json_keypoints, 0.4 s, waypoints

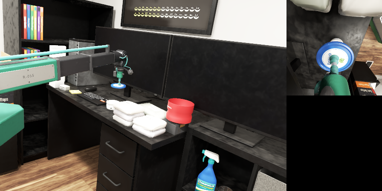R 487 721 170, 3 4 -100, -44 -90 -5, 0. Camera 611 -698 499, 3 97 -26, 99 0 12
{"arm": {"points": [482.7, 716.0, 289.7, 490.9, 729.7, 170.4, 482.1, 711.8, 169.4]}}

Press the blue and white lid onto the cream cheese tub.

{"arm": {"points": [472.2, 733.1, 261.6, 476.5, 742.6, 141.7, 467.7, 724.7, 141.6]}}
